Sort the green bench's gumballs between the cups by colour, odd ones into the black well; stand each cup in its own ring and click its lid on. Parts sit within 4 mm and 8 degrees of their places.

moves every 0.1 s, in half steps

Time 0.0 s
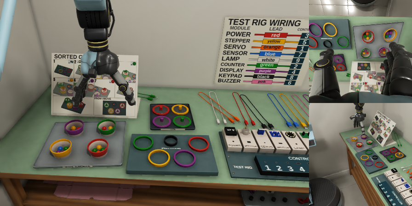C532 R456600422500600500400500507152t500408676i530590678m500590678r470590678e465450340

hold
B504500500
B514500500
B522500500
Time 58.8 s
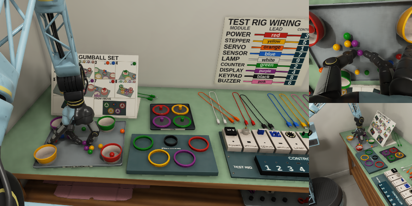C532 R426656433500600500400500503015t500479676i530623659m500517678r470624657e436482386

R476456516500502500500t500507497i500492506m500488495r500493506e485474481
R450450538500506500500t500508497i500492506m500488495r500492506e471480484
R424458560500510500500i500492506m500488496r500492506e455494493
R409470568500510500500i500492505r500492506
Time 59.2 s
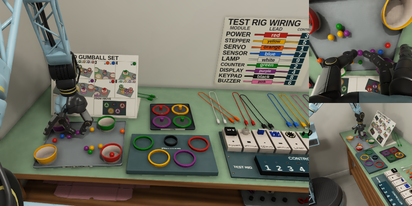C532 R417647440500600500400500507013t500479675i530613667m500516677r470615665e431478383

R411478568500510500500i500492505r500492505
R416482566503510500500i500493504r500492505
R424488557503508500500i500492504r500492505
R436498547501506501500r500492505
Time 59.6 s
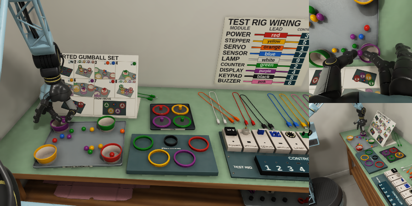C532 R399644454500600500401500514013t500479675i530603672m500516678r470605671e420483385

R457506534500504500500i500494503r500493504
R478514518i500494503
R489512506501502501500
hold
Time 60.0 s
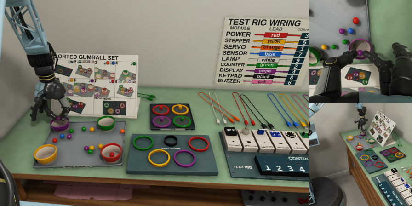C532 R393645458501600500401501516013t500479675i530597675m500516678r470599675e416487388

hold
hold
hold
R503510500t500504499m500494498r500499500
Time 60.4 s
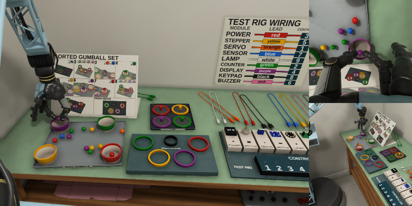C532 R393646458500600501401500517013t500479675i530595676m500516678r470598675e416487388

R503518500t500499500m500499500r500501500
R501516499499500499500m500501500r500501500
hold
Rt500499500m500501500r500499500
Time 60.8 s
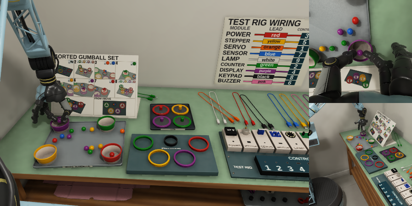C532 R393648458500600500401500516017t500478676i530595676m500518678r470599675e416489389

Rm500501500
Rt500495500i500502499m500505500r500501499
R503498500500498500500t500495500i500515492m500506500r500514492
R507492498500494500500t500497500i500517491r500516490
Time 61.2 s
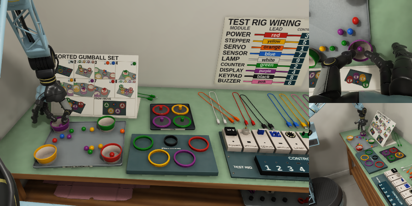C532 R393648458501600500401500516024t500474676i530599674m500522678r470602673e416489389

R514486500500490500500i500516490r500516489
R527486498500478500500i500514490r500513490
R537490496500466500500i500512491r500511492
R545496496500460500500i500509493r500507494
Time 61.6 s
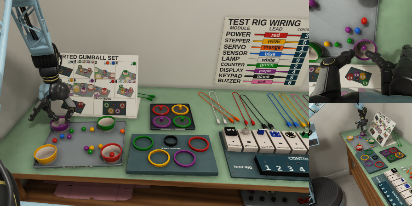C532 R398646458501600500400501501027t500473676i530620661m500524678r470621660e421487388

R542498496499460501500i500504496r500504497
R542500496500460500500
R544500497500460500500i500502498
R545500496500460500500
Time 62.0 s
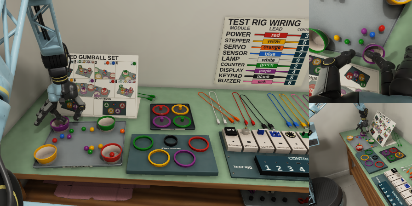C532 R407646457500600500404500472027t500473676i530624658m500524678r470625657e431486389

R545502496500460500500
R542504496500460500500
R540506496500462500500
R534508496500468500500
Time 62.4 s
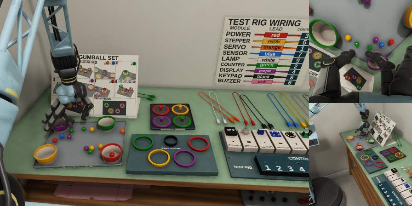C532 R416646456500600500416500446027t500473676i530625657m500524678r470625657e441486389

R527512498500474500500e521508504
R516514498500482500500
R507514498
R503508500499498499500
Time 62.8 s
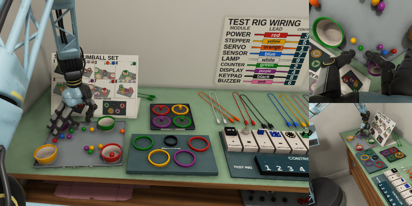C532 R420649456500600500425500434027t500473676i530625657m500524678r470625657e445487390

R501504499
R500502500500500500500
R500500500
R500502500
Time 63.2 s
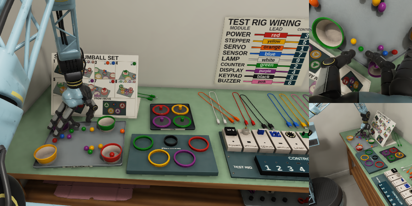C532 R420650456500600500425500434027t500473676i530625657m500524678r470625657e445488391

R499514499
R496528499
R497534500
R497528500t500502500m500498500
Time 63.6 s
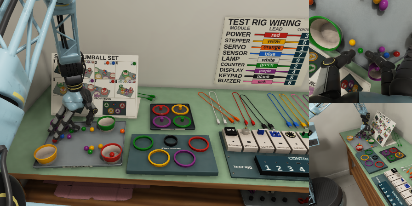C532 R419653456500600500425500434027t500473676i530625657m500524678r470625657e444491393

R500520500t500505500m500494500
R500510500
Rt500505500m500494500
Rt500505500m500494500
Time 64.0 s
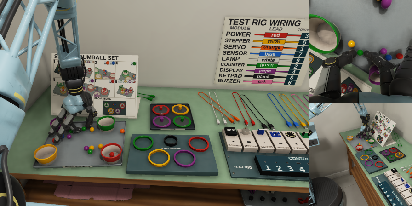C532 R419657456500600500425500434018t500477676i530625657m500519678r470625657e443493394

Rt500505500m500494500
Rt500502499i500499501m500495498
R500498500t500504498i500494505m500491496r500497503
R500482500t500507497i500493506m500487494r500492507
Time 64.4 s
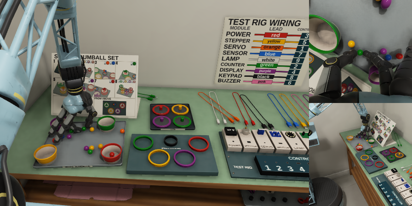C532 R419657456500600500425500434015t500479676i530623658m500517679r470624658e443493394

R504462501500502500500t500508497i500492506r500492507
R523440505500512500500t500509497i500492506m500487495r500491507
R547434509500522500500i500492506r500491507
R571456515499532501500i500492505r500493505
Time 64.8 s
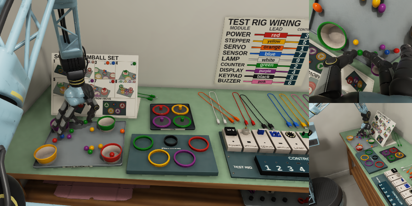C532 R424646457500600501420501440013t500479676i530613666m500516678r470613666e446486389

R585486517499538501500i500492505r500494504
R584508519499536501500i500492505
R570510516500530500500i500492505r500496502
R551508510500522500500i500492505r500496502
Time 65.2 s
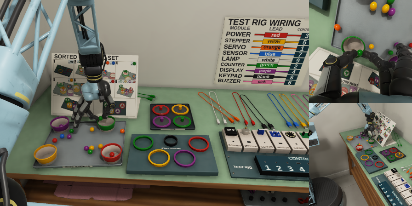C532 R440646460499600500407499462013t500479676i530604672m500516678r470607671e454486389

R530504506500514500500i500493504r500496502
R514502502r500495503
hold
Rr500496502
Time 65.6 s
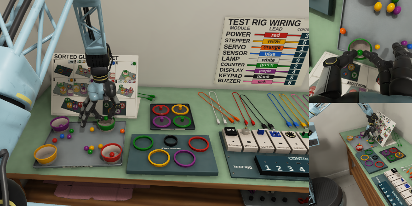C532 R444646461499600500405499468013t500479676i530597676m500516678r470602673e456487389

hold
R500502500t500507498m500491497r500499500
R500508500501500499500t500502499m500497499r500501499
R500516500t500499500m500501500r500502499
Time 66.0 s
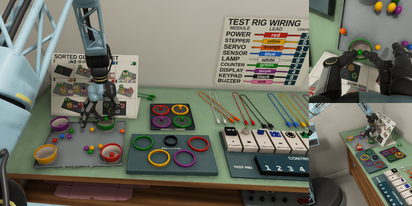C532 R444647461500600500405500468015t500479676i530597676m500517678r470599674e456487389

hold
Rt500499500r500501500
Rt500499500m500500499
R500500500t500497500m500503500
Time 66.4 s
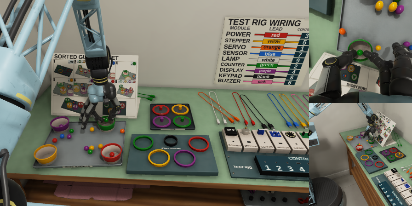C532 R444648461500600500405500468017t500477676i530597676m500518678r470601674e455488390

Rt500493500i500509495m500508500r500508496
R500498500t500495500i500516490m500507500r500514491
R497480497t500498500i500516490m500504500r500512492
R487466493500504500500i500516489r500507495
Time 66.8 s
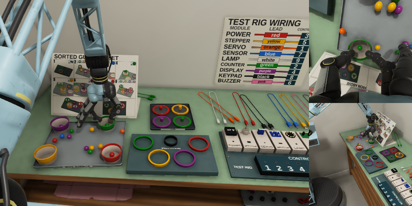C532 R444647461500600500405500468029t500472676i530610668m500525678r470610669e455487389

R458468480500518500500i500513490r500514488
R431482465500532500500i500509492r500512490e433468484
R411498457500538500500i500505495
R410508456500540500500i500503498
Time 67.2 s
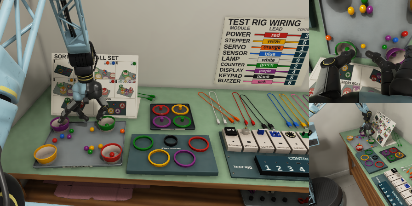C532 R429643454500600501401500490029t500473676i530623658m500525678r470621661e444481386

R411516454500540500500i500502499r500505496
R410518456500540500500r500504496
R410516456500540500500r500503497
R412516456499540501500
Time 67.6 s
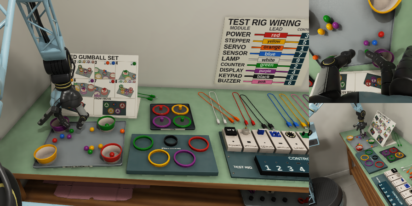C532 R413646446500600501401500516029t500473676i530625657m500525678r470624657e427480384

R422514460499536501500
R431512465500530500500
R441510472500524500500
R454508479500520500500
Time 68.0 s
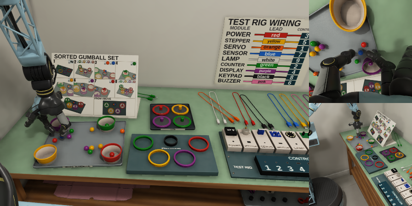C532 R398649438500600501408500538029t500473676i530625657m500525678r470625657e414480381

R471506487500514500500
R481504491499508501500
hold
R499500499500500500500
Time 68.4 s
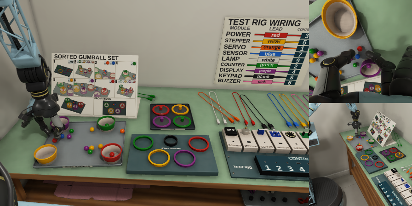C532 R394650436500600500411500545029t500473676i530625657m500525678r470625657e410481381

hold
hold
R503514500
R506526500499500501500
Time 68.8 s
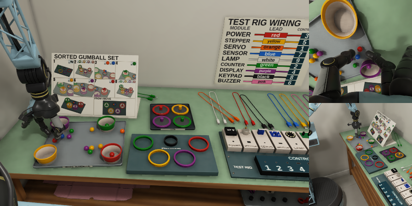C532 R394651436500600501411500545029t500473676i530625657m500525678r470625657e410481381

R503532500
R501526501t500502500m500498500
R500518500t500506500m500495500
R501512499m500495500
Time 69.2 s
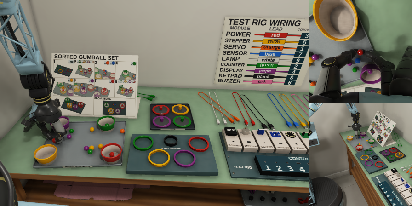C532 R394657436500600500411500545023t500476676i530625657m500522678r470625657e410485384

Rt500506500m500495500
Rt500506500m500495500
Rt500505500m500495500
Rt500502499m500496498r500499501
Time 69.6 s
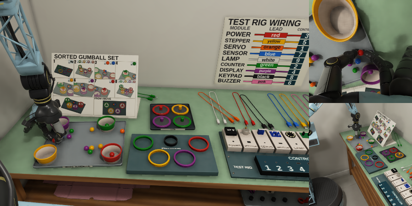C532 R395657436500600500411500545016t500480676i530625657m500519679r470625657e410486384

R500496500t500504498i500498502m500492496r500496504
R500480500t500507497i500493506m500487495r500493506
R507462498500502500500t500508496i500490508m500487495r500493506
R531446491500514500500t500509497i500491507r500492506e510456469
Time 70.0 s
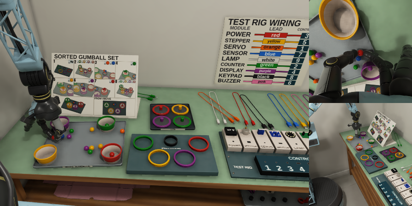C532 R396652436500600500411500546014t500481676i530617664m500518678r470618663e411483383

R560442480500528500500i500492506r500492506e523448464
R583458474500536500500t500508497i500492505r500492506
R597478470500540500500i500492505r500492505
R602492467497540500500i500492505r500492505
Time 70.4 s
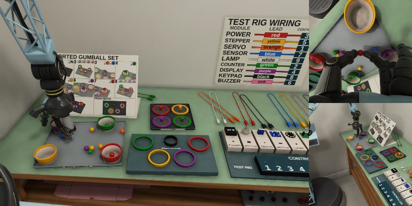C532 R413645430500600501426499568014t500481676i530607670m500518678r470608670e417473377

R602494467499542499500i500492505r500493504
R602494467499542499500i500493504r500493504
R601494466500540500500
R602494467500540500500r500495502
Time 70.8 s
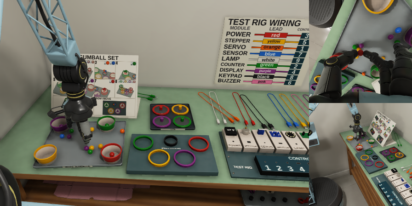C532 R434643424500600501449499586014t500481676i530600674m500518678r470601674e428470375

R601494466499540499500i500498501
R592498469499536499500i500498501r500497501
R583500474499532499500i500498501r500496502
R569504480500528500500
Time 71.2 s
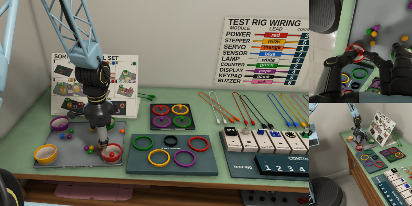C532 R452643417500600500473500596014t500481676i530598675m500518678r470596676e439467374

R550510484500522500500
R528514491499512499500
R513514495499506499500
R504508498
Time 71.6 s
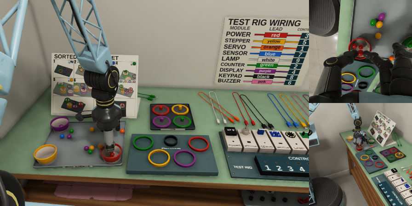C532 R458645416500600500481501598014t500481676i530598675m500518678r470594677e443469375

hold
hold
hold
R497512500501500501500t500506498i500499500m500491497
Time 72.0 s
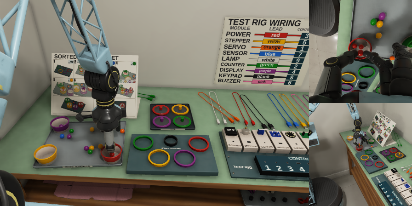C532 R458646416500600500481500598014t500481676i530598675m500518678r470594677e443469376

R497520497t500502499m500497499
R497516497t500499500i500501500m500501500
R499504499i500501500
Rt500499500
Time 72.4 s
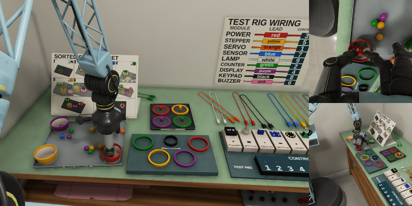C532 R457648415500600500481500598017t500479676i530598675m500520678r470594677e445471377

Rt500499500m500501500
Rt500497500m500503500
R500496500t500494500i500509495m500506500r500510495
R496482502i500515491m500504500r500517491e487488488
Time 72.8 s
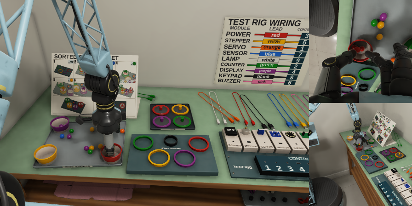C532 R457648415500600500481500598025t500476676i530602673m500523678r470599674e445471377

R487468507500504500500i500519487r500523486e473480480
R460468522500518500500i500517488e447484483
R432480537500532500500i500512491r500512491e424498497
R412496546500538500500i500507494r500507494e408514507
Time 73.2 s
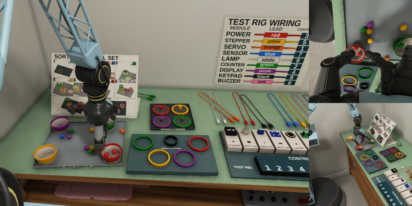C532 R448642421500600500496499600028t500473676i530623659m500524678r470620661e435468374

R408508548500540500500i500503497r500505495
R408516548500540500500i500502498r500503497
R409516549500540500500r500505496
R409516549500540500500i500505496r500505496
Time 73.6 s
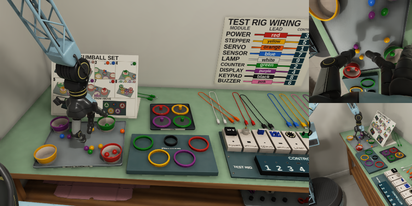C532 R429645431500600500526500597028t500473676i530622660m500524678r470623658e416474377

R412514546501538501500
R419514542501536501500i500502498
R432512537501532501500
R444510530500524500500
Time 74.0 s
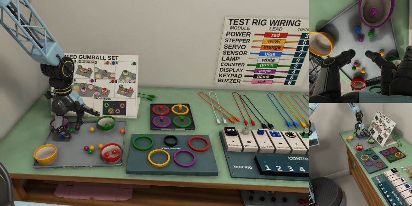C532 R413648439500600500549500587028t500473676i530625657m500524678r470624658e401481378

R457508522500518500500
R471506516503512500500
R482504510501508501500
hold
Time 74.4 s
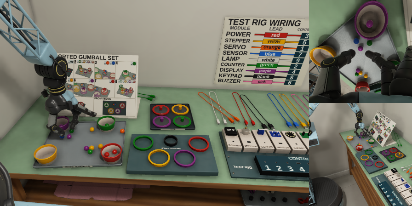C532 R407649443500600500556500583028t500473676i530625657m500524678r470623658e395485378

hold
hold
R500514500501500499500
R500530500
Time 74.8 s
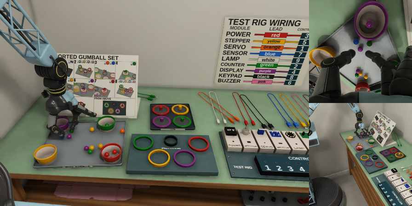C532 R408650443500600501556500583028t500473676i530625657m500524678r470623658e395486378

R500536500e491528516
R503530500t500502500m500498500
R503518500500500500500t500505500m500495500
R500510500t500505500m500495500
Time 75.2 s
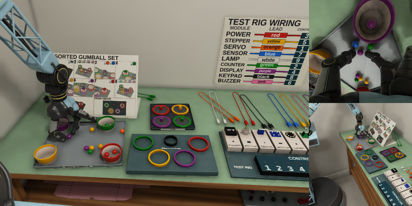C532 R408657443500600500556500583023t500476676i530625657m500522678r470623658e393490381

R500504500t500505500m500495500
Rt500505500m500495500
Rt500505500m500495500
Rt500501500m500498500
